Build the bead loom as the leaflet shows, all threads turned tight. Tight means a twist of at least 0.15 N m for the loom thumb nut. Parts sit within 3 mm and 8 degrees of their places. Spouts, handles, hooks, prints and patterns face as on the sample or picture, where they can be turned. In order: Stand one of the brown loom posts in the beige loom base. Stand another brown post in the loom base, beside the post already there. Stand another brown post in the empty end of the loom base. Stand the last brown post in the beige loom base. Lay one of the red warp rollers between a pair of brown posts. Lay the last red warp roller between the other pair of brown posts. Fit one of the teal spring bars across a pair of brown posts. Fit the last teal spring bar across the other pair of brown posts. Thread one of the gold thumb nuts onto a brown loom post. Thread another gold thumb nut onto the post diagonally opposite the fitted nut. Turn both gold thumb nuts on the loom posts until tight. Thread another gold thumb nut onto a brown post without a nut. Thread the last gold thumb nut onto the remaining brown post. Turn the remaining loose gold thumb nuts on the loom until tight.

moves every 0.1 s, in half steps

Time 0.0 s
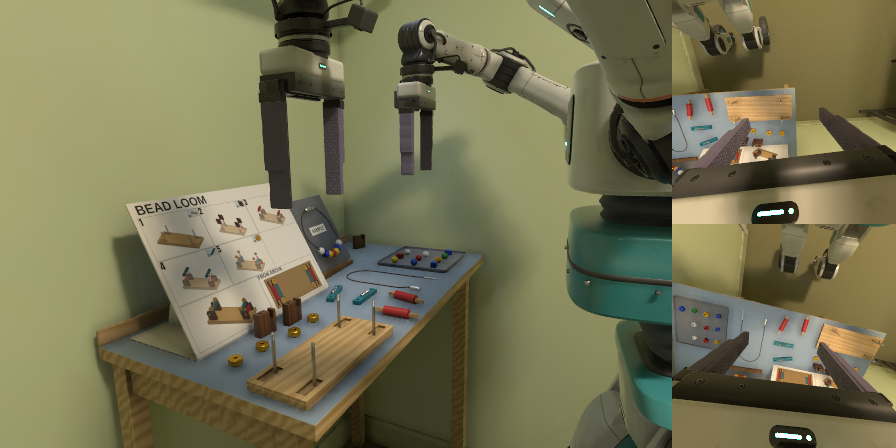C511 R544517483500600500457500410128e604461527 L494517391500600500457500410128e536452328

hold
L499500498
L498500491500496500500
L495498478498490501500
L494496464498484504500
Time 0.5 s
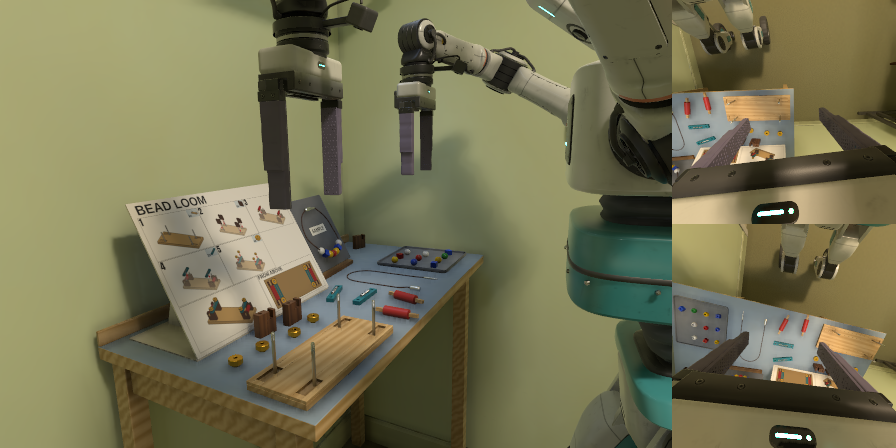C511 R544517483500600500457500410128e604461527 L494517389500600500459500409128e537453327

L492494452497476505500
L492494439497470505500e526498469
L492496429498466504500e531500462
L496500421498460504500e533508455
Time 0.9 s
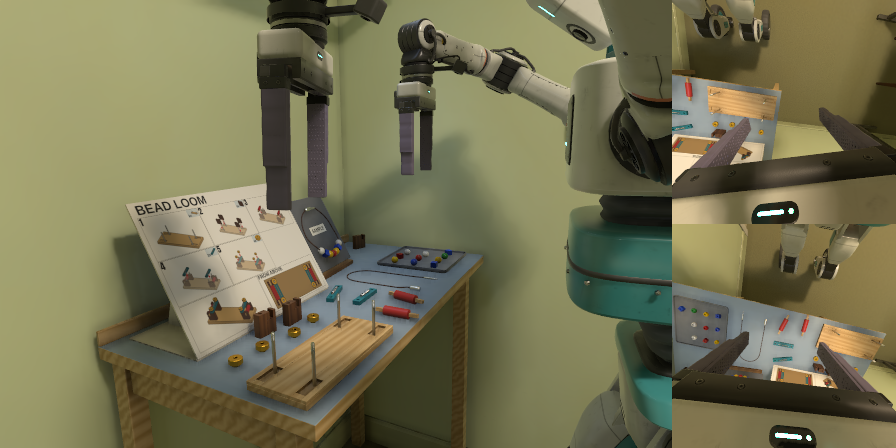C511 R544517483500600500457500410128e604461527 L492516378496600498477497403128e542453320

L499504413498456504500e535514451
L505510411498454504500e537520447
L512518413500452503500e537528447
L516526418501450502500e537536447
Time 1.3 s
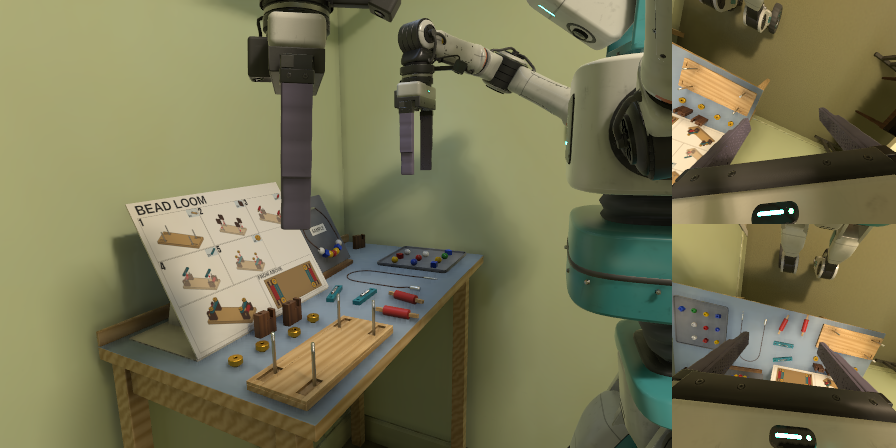C511 R544516483500600500457500410128e604461527 L493519357494600496516497401128e550458308

L519534425503448497500e534544450
L525542436505450496500e529550453
L528550452503454495500
L529556466503456495500
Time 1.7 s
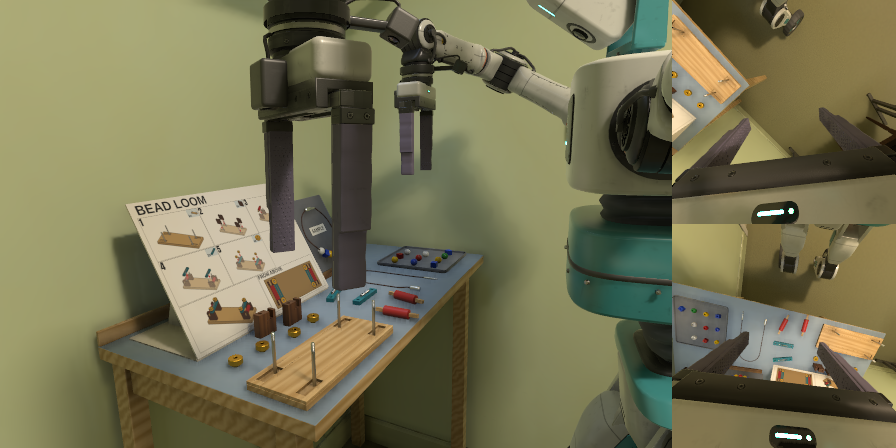C511 R544516483500600500457500410128e604461527 L497526344497600498548500412128e557470297

L527558483505458493500e510566471
L524558498505462493500e502568477
L524558511504468492500e493568485
L523554525502472493500e487564493
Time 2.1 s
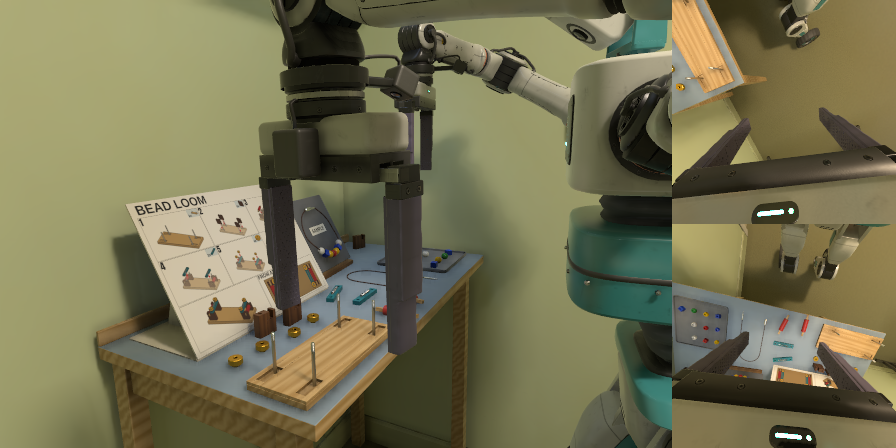C511 R544516483500600500457500410128e604461527 L503539341502600502572500430128e558484292

L519550536501476494500e477562500
L516542541502480496500e473560504
L512534547502484499500e469550512
L511528548497486500500e466546515
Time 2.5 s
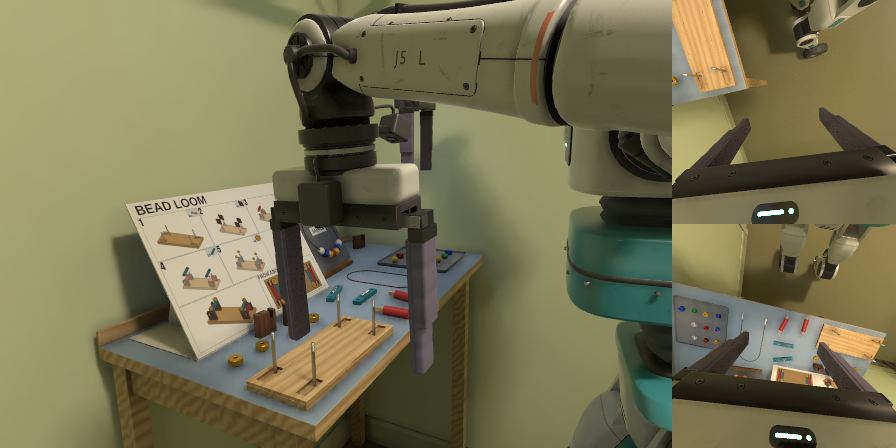C511 R544516483500600500457500410128e604462527 L507550351505600504583498445128e553497293

Re501496502 L508522548497488500500e467536519
L505516545498492501500e468528518
L504512540498494504500e471518518
L503508536498494504500e475514517
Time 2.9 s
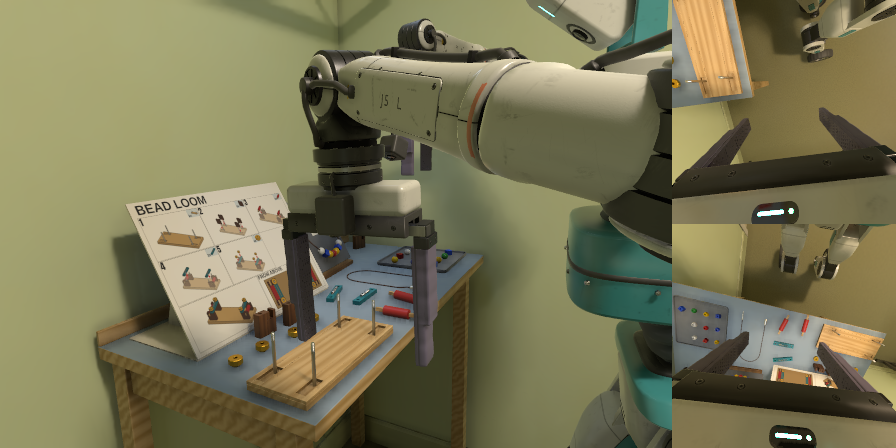C511 R544517483500600500457500410128e604461527 L508554360503600502587498451128e545503297

L502504532498496504500e479508515
L503504523497498503500e480508516
L501502517497498503500e486504509
L500500510500498503500
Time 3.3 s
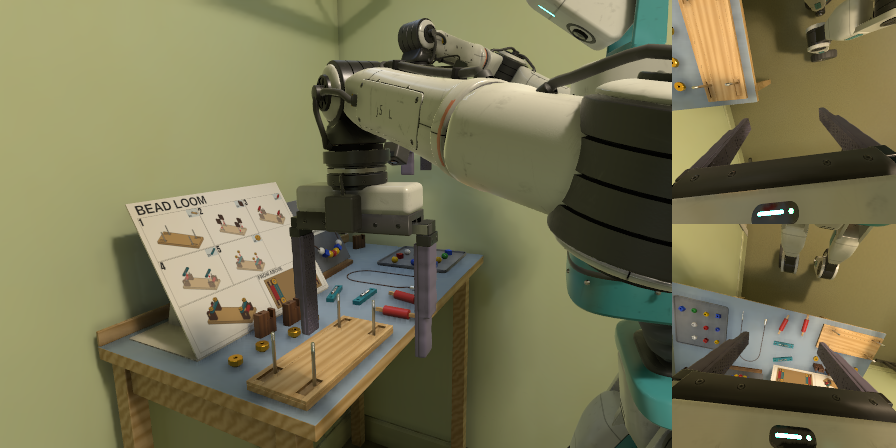C511 R544517483500600500457500410128e604461527 L509555366501600500589499454128e541505301

L501500504
L501500502
hold
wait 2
B500500495
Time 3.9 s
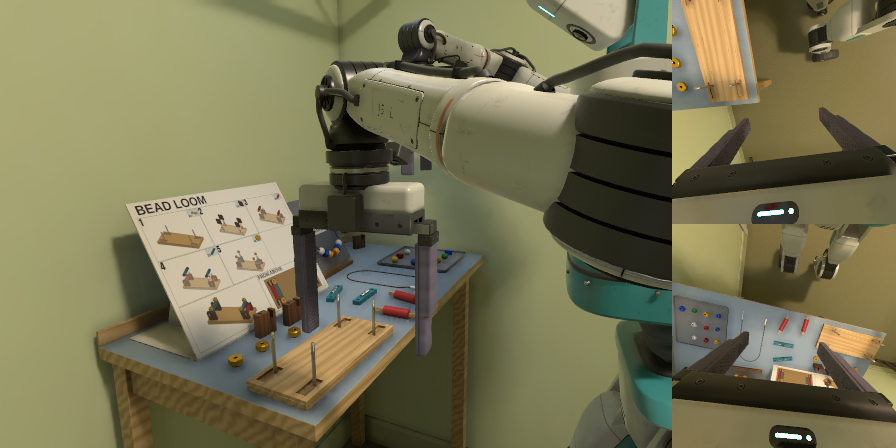C511 R544516483500600500457500410128e604461527 L509555366500600500589500454128e541505301

B500500482
B500500465
R503500503 L500500503 B500500450
B500500441
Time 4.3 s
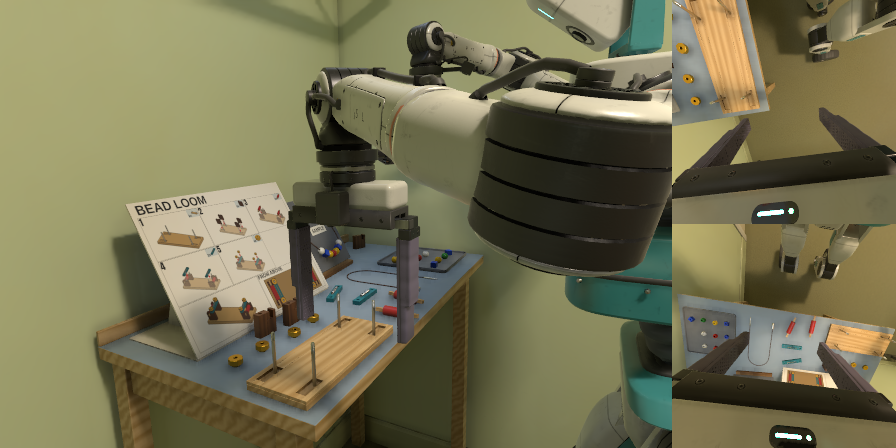C511 R552516491500600500448500414128e616461528 L505555378500600500584500446128e531505309

L500500503 B500500439
R500500500 B500500444
B500500456
L500500497 B500500472
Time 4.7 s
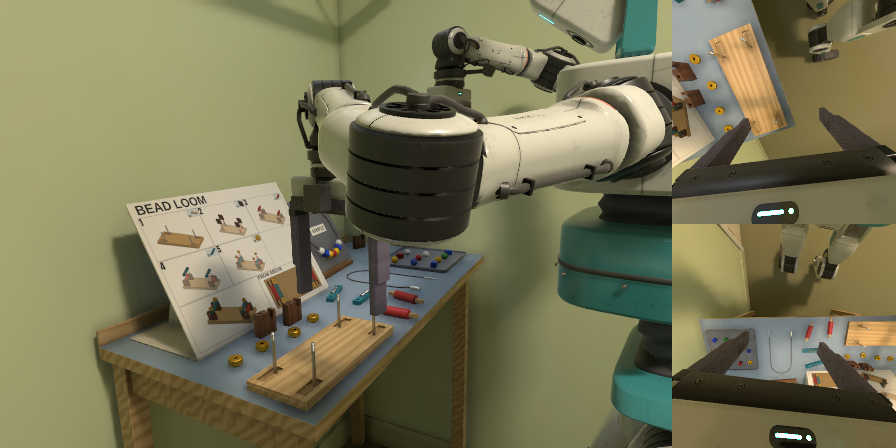C511 R567517502500600500435500424128e636461529 L502555399500600500574500432128e515505327

R499500498 B501500491
R497500497 L499500496 B506500510
B514500526
B523501540
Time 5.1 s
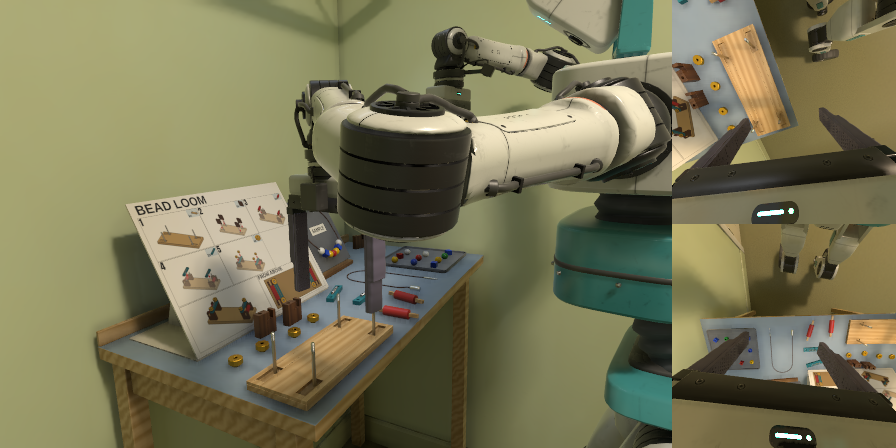C511 R563516503500600500436500423128e632461531 L500554398500600500575500434128e515505327

R496502501 L498502501 B530502552
L499502498 B536502561
B539502568
B540502571
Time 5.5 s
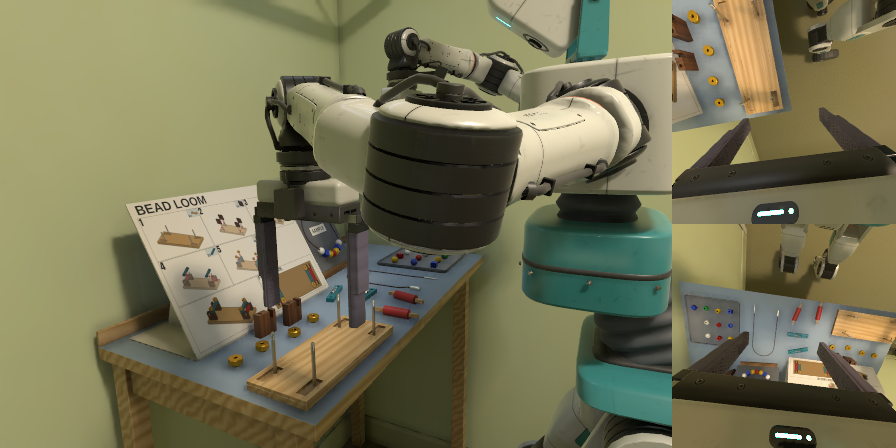C511 R535517499500600500451500413128e598461538 L492555384500600500585500448128e520505316

R499500498 B540503570
B538503565
B533502557
B526501546
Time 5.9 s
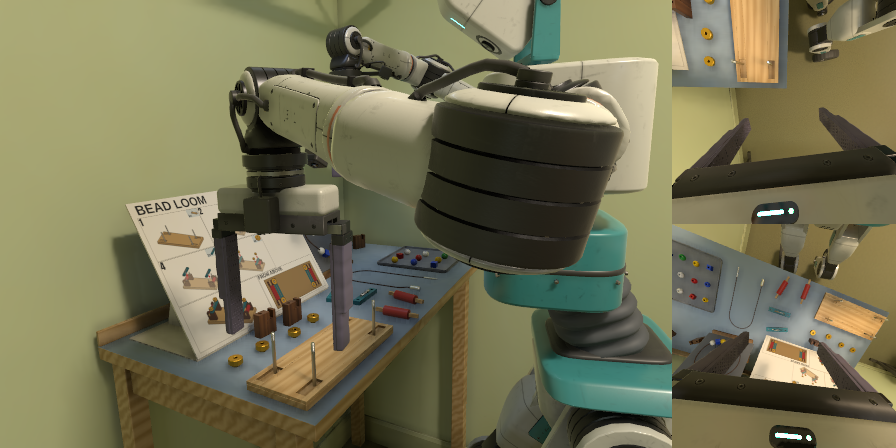C511 R505517488501600500469500405128e559461539 L486555368500600500594500466128e527505307

R504498502 B519501533
B511500519
hold
R503500503 L500498503
